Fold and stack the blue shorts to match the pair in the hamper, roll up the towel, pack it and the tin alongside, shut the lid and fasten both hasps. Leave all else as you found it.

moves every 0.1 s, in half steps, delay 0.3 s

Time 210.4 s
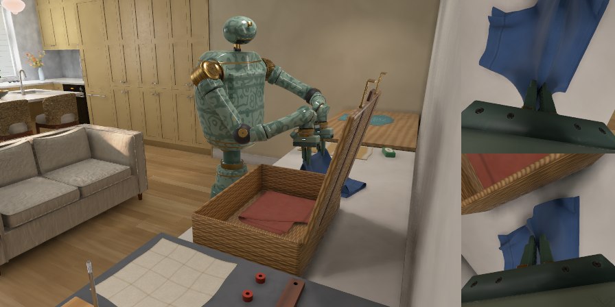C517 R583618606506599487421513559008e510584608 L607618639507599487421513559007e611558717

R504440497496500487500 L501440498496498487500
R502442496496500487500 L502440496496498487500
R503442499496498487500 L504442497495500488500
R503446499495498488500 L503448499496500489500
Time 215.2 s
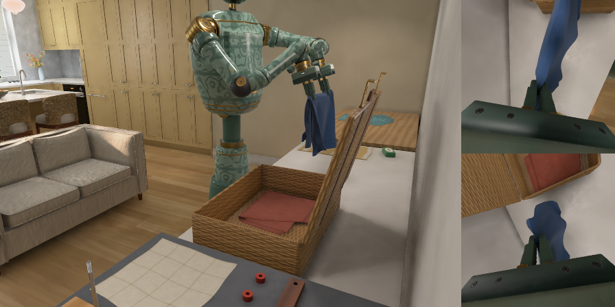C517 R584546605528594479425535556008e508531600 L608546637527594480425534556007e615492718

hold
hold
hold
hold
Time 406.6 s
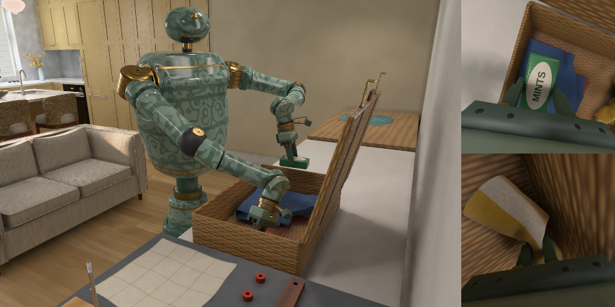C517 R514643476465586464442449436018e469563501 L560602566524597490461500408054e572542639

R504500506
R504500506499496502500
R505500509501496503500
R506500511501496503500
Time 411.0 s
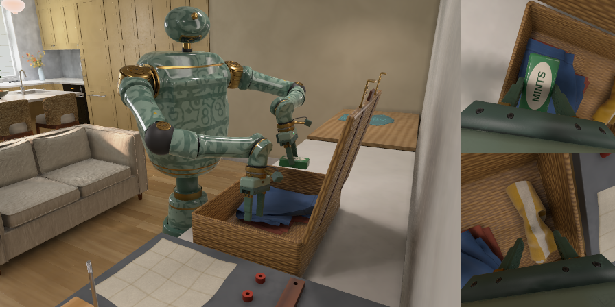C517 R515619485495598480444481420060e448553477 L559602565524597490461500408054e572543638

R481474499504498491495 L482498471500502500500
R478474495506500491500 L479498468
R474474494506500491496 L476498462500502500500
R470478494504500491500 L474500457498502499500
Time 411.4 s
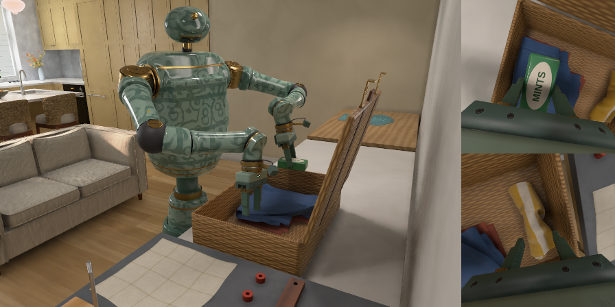C517 R513614485500598483444486419056e443551474 L557602560524597490460500408054e572543632

R466480493503502493495 L472500452498504499500
R458482487501504492500 L468504446
R451482482501504492494 L466508441500504500500
R444484477500504494500 L462512435
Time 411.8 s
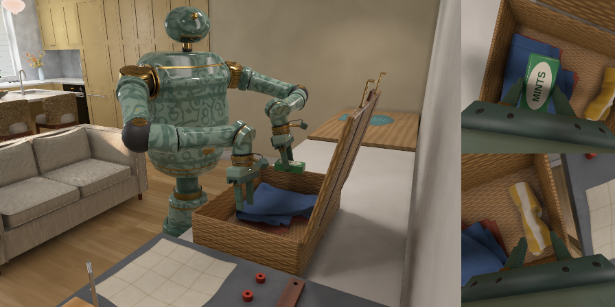C517 R508609483507599486443492418047e434549470 L552603552524597490459500409054e571545623

R439484475500504494495 L461516432
R435486474500504494500 L461520432498504499500
R433488473499504493494 L460522434
R435492474499504493500 L462522439499504502500
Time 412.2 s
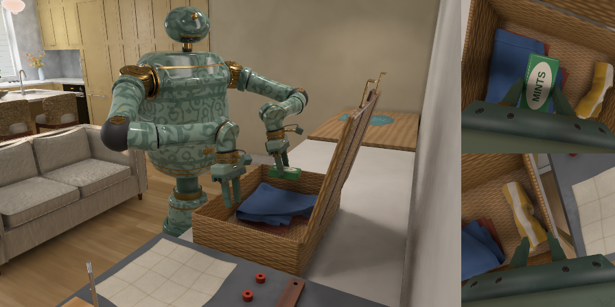C517 R498605479513598486441496420036e421547467 L545604539523597489456501410054e568547608

R437496474500504494497 L465522443
R439498475500504496500 L469524449498502499500
R440500478500504500500 L472526456498502499500
R441504480500506500500 L475528462
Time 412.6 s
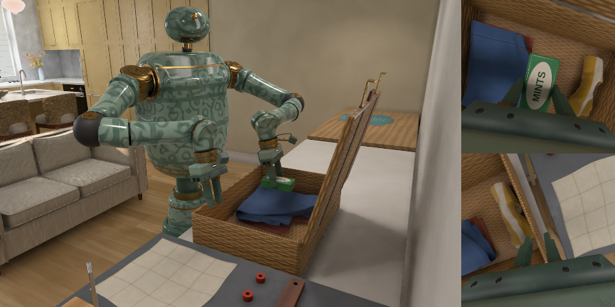C517 R484603474518597485438499421025e404543466 L538609525523597489455501411054e561550594

R443506481500506500495 L476530464
R447508481500506500500 L479532468498502499500
R449508481499506502500 L480532470
R451510482 L483532474
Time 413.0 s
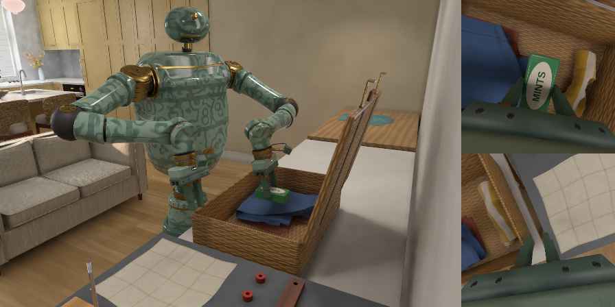C517 R472603468519597485435501424022e390539468 L532615515523597489454501411054e553554585

R452512485500504500497 L483532478
R456512486500506500500 L486530481
R462512487 L487528484499502502500
R466512488500504500500 L490526487
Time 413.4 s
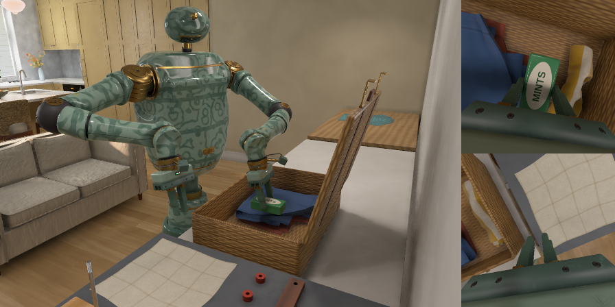C517 R461605464518597484433500426017e381535471 L527622508523597488453500412054e546557580

R471510491 L492520488
R483506495 L494510493
R494502500500500500497
hold
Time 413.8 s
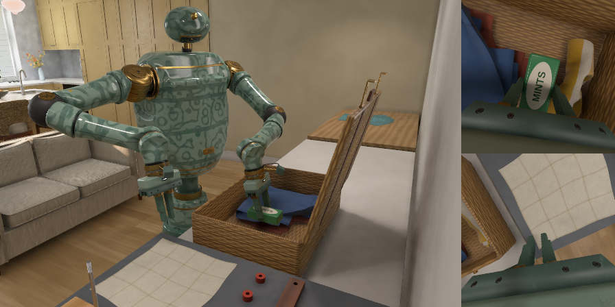C517 R453608461518597483430500428014e374531474 L525628505522597488452500412054e540560577

hold
hold
hold
R500498500 L497518501
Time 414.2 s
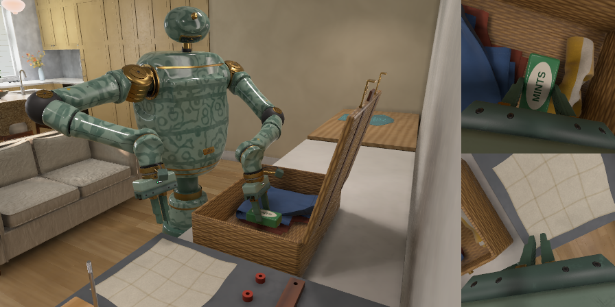C517 R451609460518597483430500429011e373530475 L524630504522597488452500412054e539561576

L493536501
L490540503499500497500
L489534500
L491528501
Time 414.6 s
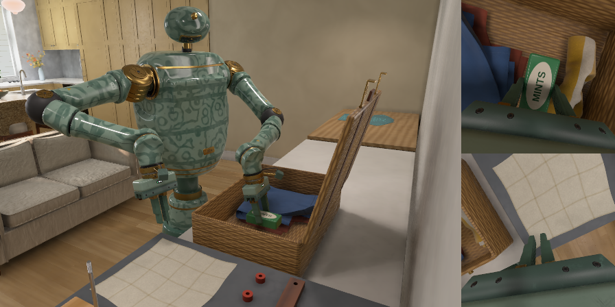C517 R451609460517597483430500429011e373530475 L524633504522597488452500412054e538561576

L492524499
L491520496
L492516493
L491512490500498500500
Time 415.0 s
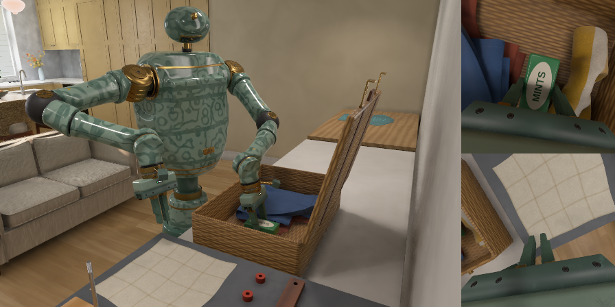C517 R451609460517597483430500429011e373530475 L522640504523596488452500412054e533565575

L489508489
L490504487500496500500
L492500488
L492498488
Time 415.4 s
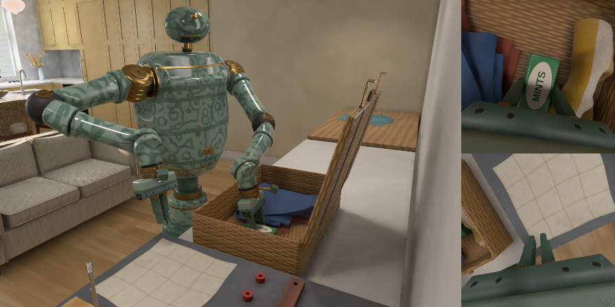C517 R451609460517597483430500429011e373530475 L520643502523597488453500412054e529566574

L491498490498498499500
L489498489498496499500
L492498488500496500500
L492498488
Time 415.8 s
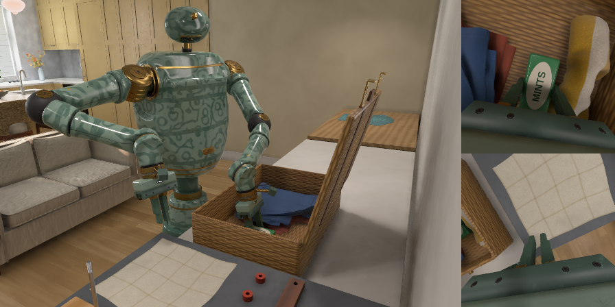C517 R451609460517597483430500429011e373530475 L518644499523597488454500411054e525566571

L492498488500498500500
L492500488
L492500488498496499500
L495498491
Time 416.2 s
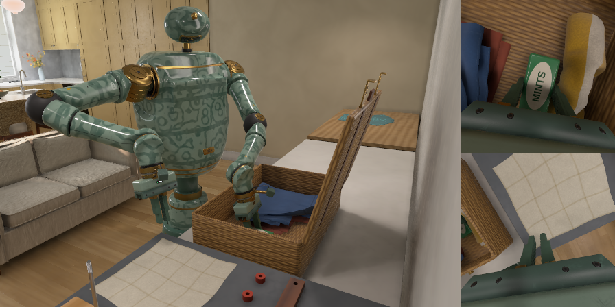C517 R451609460517597483430500429011e373530475 L517644496524597489456500410054e521565569

hold
L500498500
hold
hold
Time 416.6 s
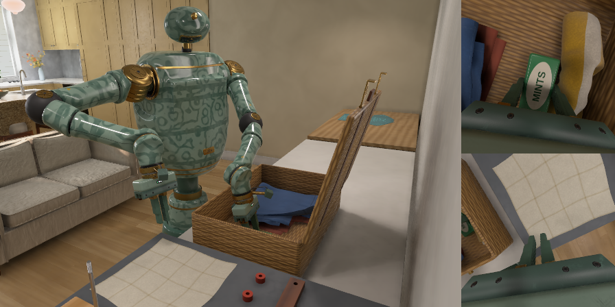C517 R451609460518597483430500429011e373530475 L516644494524596489458500409054e516564566

L500500500
L500504500502502501500
hold
L499504502
L499504502
L499506502
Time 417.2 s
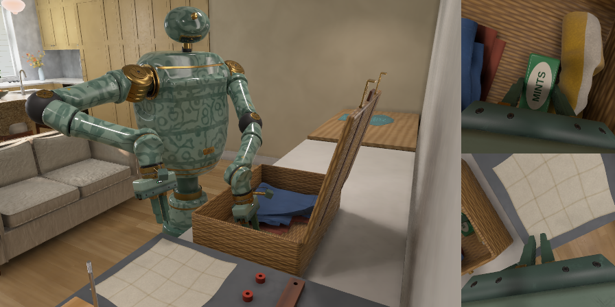C517 R451609460517597483430500429011e373530475 L516644494524597489458500409054e515564566

L500498500
hold
hold
hold
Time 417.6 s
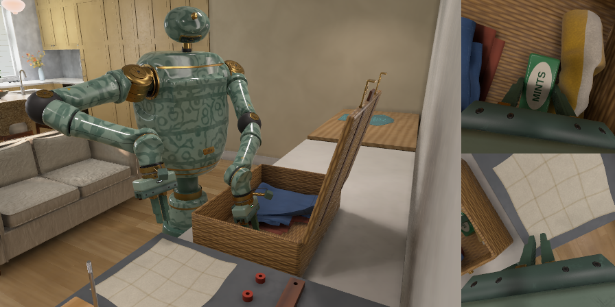C517 R451609460518597483430500429011e373530475 L515645494524596489458500409054e515564566

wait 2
L499498502500502500508
L500498504500502500510
L501500503500502500509
L501500503
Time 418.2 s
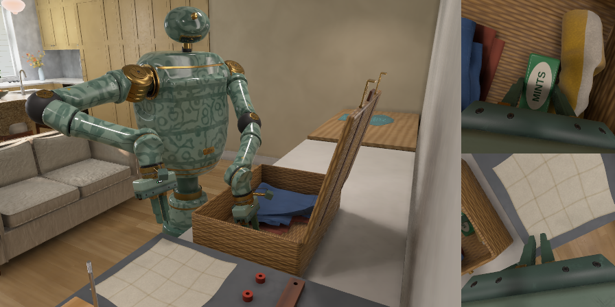C517 R451609460518597483430500429011e373530475 L516645494524597489458500409054e515564566

L499496502
L501490503
L501484503
L501478503
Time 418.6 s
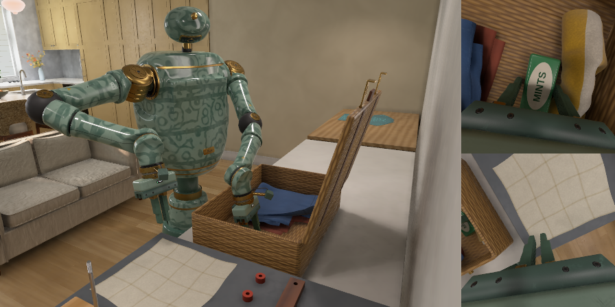C517 R451609460518597483430500429011e373530475 L516645495523597489456500410063e516564566

L502472501
L500466500
L501462503
L501462503
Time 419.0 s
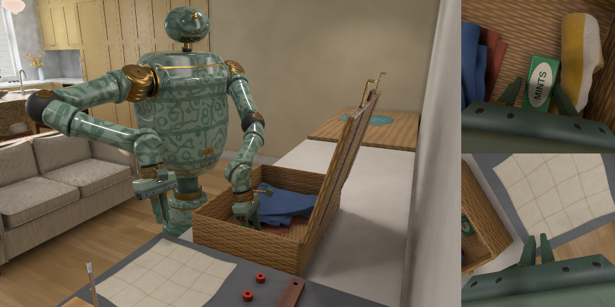C517 R451609460518597483430500429011e373530475 L516642495524597489456500410063e519564567

L500476500
L500490500
hold
hold
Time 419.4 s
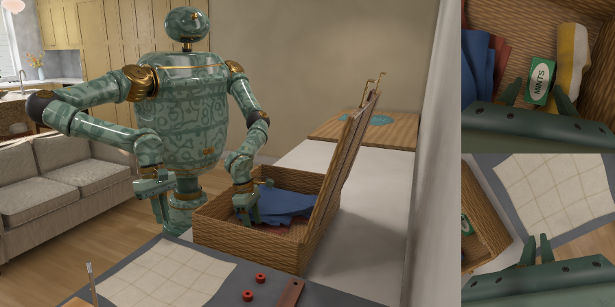C517 R451609460518597483430500429011e373530475 L516634495523597489456500410063e524562568

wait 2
L497500501
L497502501
hold
L499500502
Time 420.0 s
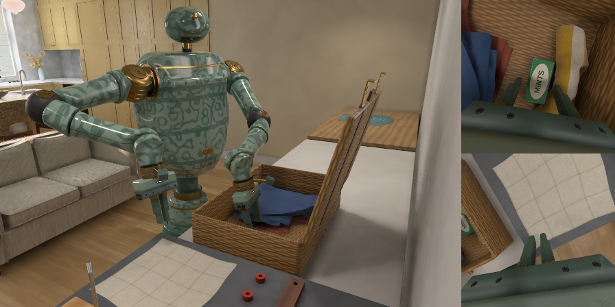C517 R451609460517597483430500429011e373530475 L516633495523597489456500410063e524562568

hold
hold
L508480507502506501500
L514460512503514499503
L521448517504518500500
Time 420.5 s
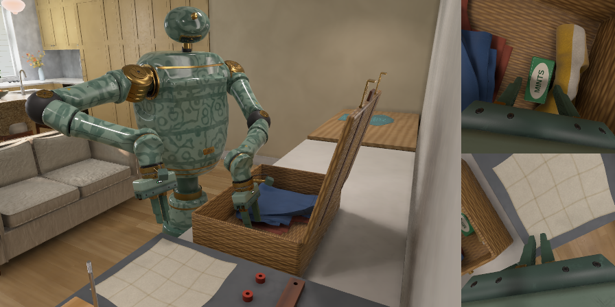C517 R451609460518597483430500429011e373530475 L516633495523597489456500410063e524562568

L522446520504520500500e551476512
L523450522507522499500e549476513
L526454526508524497500
L529460529506526496500
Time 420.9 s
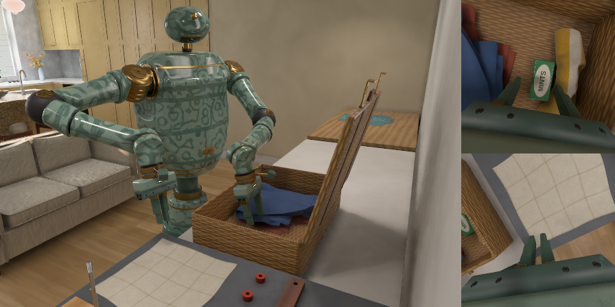C517 R451609460518597483430500429011e373530475 L518627497523597489449502414066e530561571

L530464532506528496500
L531466534507530494500
L532468537507530494503
L534470540507532494500
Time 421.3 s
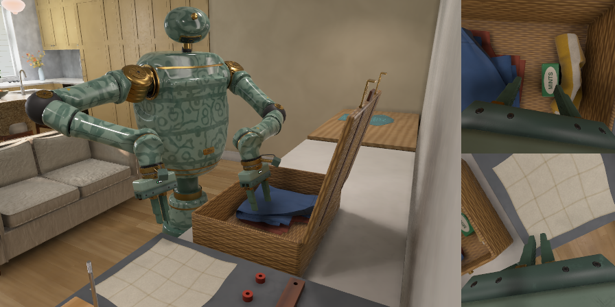C517 R451609460518597483430500429011e373531475 L523617503523597489435506424066e541557575

L535472542507532494500
L535474542507534494500
L535476542507534492500
L533476541507534492500
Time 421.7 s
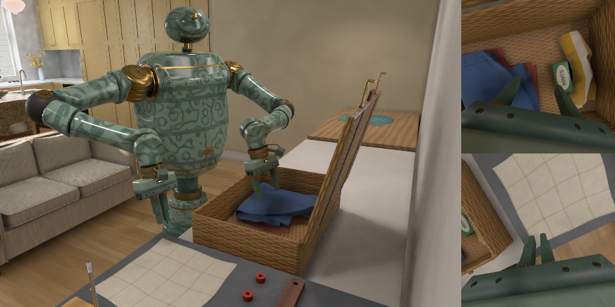C517 R451609460518597483430500429011e373531475 L529611510524596487420512441069e550554582

L532478539507534494500
L531478536506534491500
L531478534505534489500
L529478534505532489500
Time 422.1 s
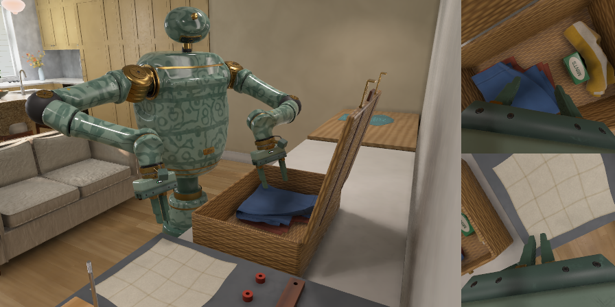C517 R451609460518597483430500429011e373531475 L536605519525596486409518463069e558551590

L528480531505530489500
L527482530503530488500
L525484528502530490500
L524484527502530490500
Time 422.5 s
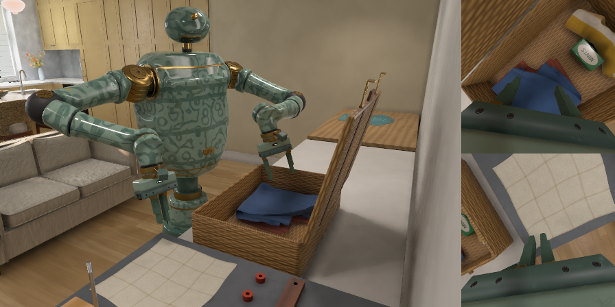C517 R451609460518597483430500429011e373531475 L543601527528594482404526487069e564548599

L520486525502528490500
L519488523502524490500
L520488521502524490500
L518490518501522492500
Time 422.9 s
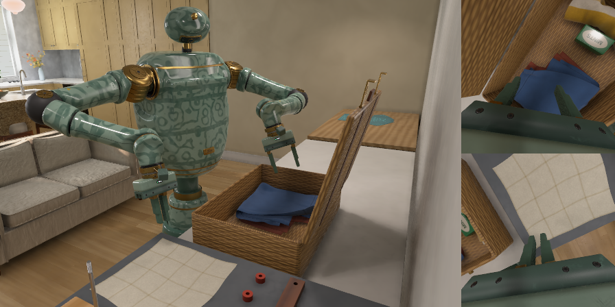C517 R451609460518597483430500429011e373531475 L548597533531593477406533509069e568546608

L515492517502520494500
L511494515502518494500
L510494513500516494500
hold
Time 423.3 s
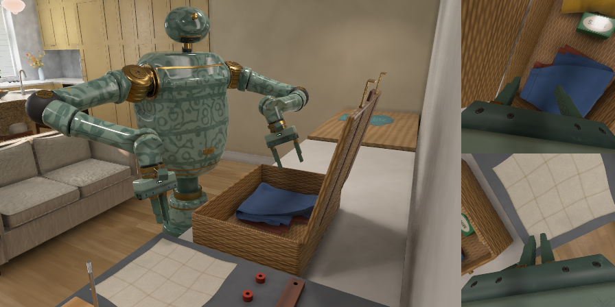C517 R451609460518597483430500429011e373531475 L552595537532591473412539526069e570545615

L501498503501504498500
hold
hold
R527492518501496503500
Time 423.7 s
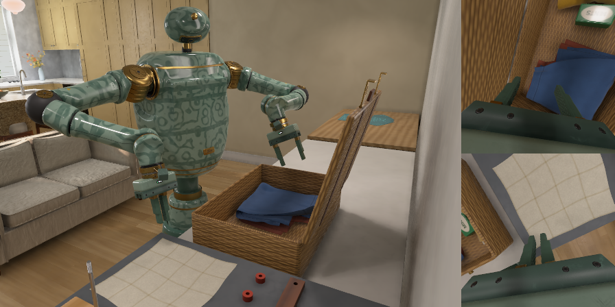C517 R451609460518597483430500429011e373531475 L554594540533590470417542536069e571545619

R555484535503492503503
R571482544505490504500
R568486545504488506495
R565490546504488506500
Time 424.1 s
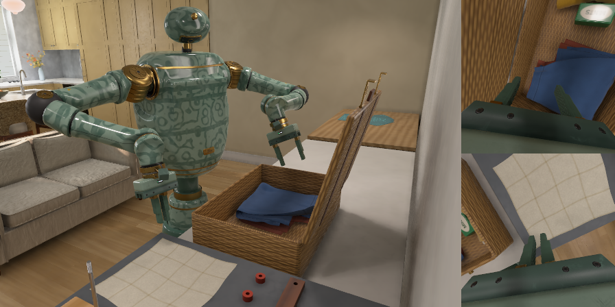C517 R452608461517597484430500428011e374532474 L554594540533590470417542537069e571545619

R563494547505490504500
R560498548505490504500
R559498550504490506500
R556500553504490506500
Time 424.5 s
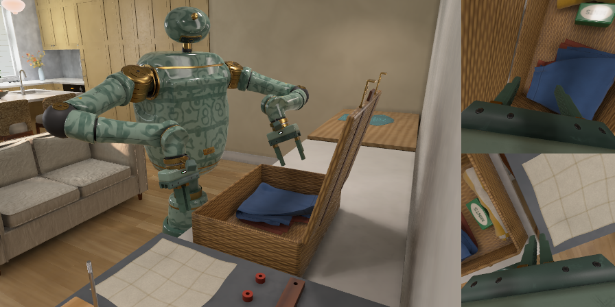C517 R466605471514598488437500423008e387539469 L554594539533590470417542537069e571545619

R557502556504490506503
R558510560506492507503
R558516565505492509496
R556526568505492509500
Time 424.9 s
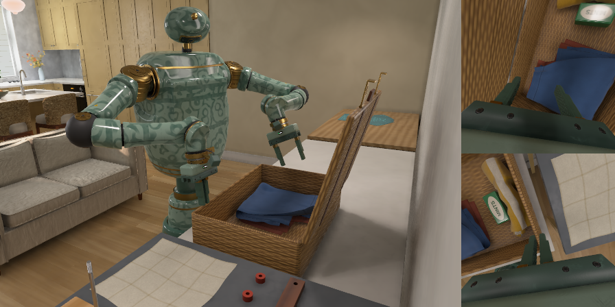C517 R479605482511599492442500418008e403545467 L554594539533590470417542537069e571545619

R552530564505492509500
R542534556507492509500
R531536547505492509500
R520542536504494506500
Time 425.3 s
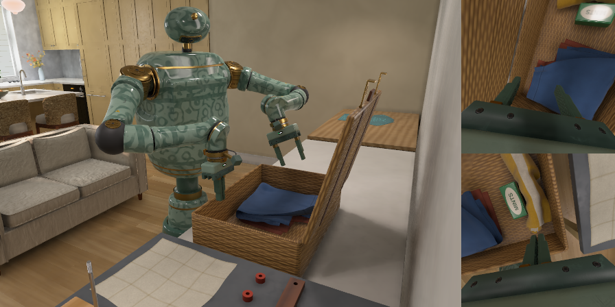C517 R491609495505600496448499415003e421550468 L554594539533590470417542537069e571545619

R513548527503498503500
R509556521503500503500
R508562518503500503500
R505562515
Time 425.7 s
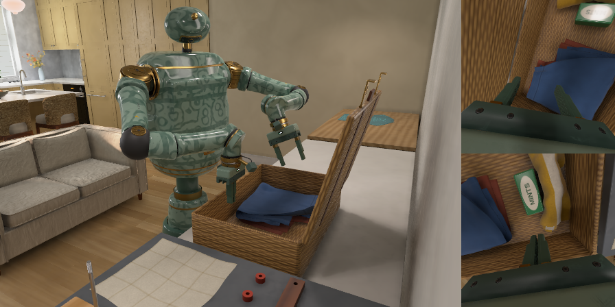C517 R498617505499600500452499412003e434556472 L554594540533590470417542537069e571545619

R503558510502500501500
R498554504502500501500
R497552501
R496550498
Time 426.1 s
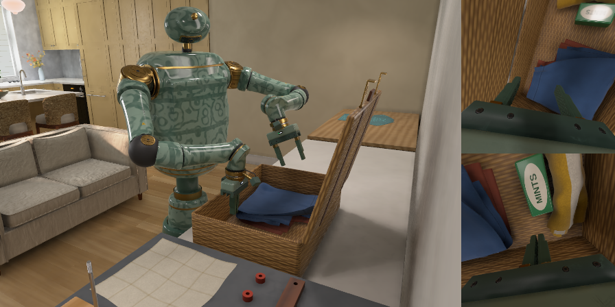C517 R500630509496600502452500412003e437563478 L554594540533590470417542537069e571545619

R495544496
R495534496
R493524495
R493512495
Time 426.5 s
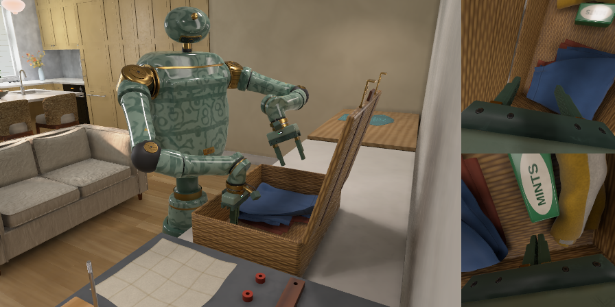C517 R500641509495600503452500412003e437568481 L554594540533590470417542537069e571545619

R493504491
R493500491
R492500488
R491500485
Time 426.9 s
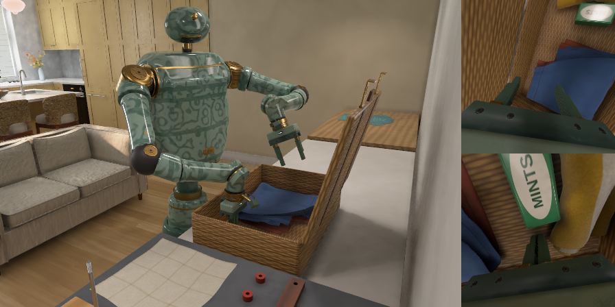C517 R498647508495600503452500412003e436571483 L554594540533590470417542537069e571545619

R490500483
R489498480
R487498479
R486500477
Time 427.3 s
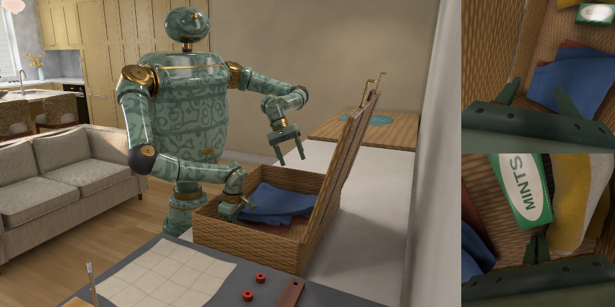C517 R497647506496600503452500412003e434570482 L554594540533590470417542537069e571545619

R488500478
R493500486
hold
hold
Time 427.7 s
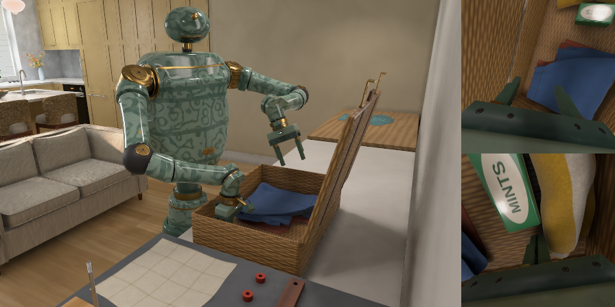C517 R494647501496600503452500412003e431569480 L554594540533590470417542537069e571545619

hold
R503490508498500499500
R507482514
R512472518497500497500
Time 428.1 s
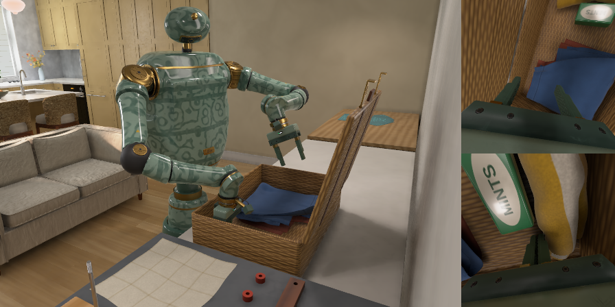C517 R494647499496600503452500412003e430569479 L554594540533590470417542537069e571545619

R514466514498500495500
R517456511496500494500
R521452506497500492500
R527460502495500491500
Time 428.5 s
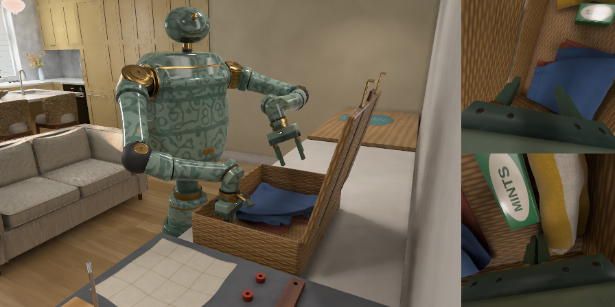C517 R495643502497600501452500412003e431568479 L554594540533590470417542537069e571545619

R533474494494500489500
R544484488492500488500
R556488480493500486500
R566492475493500486500
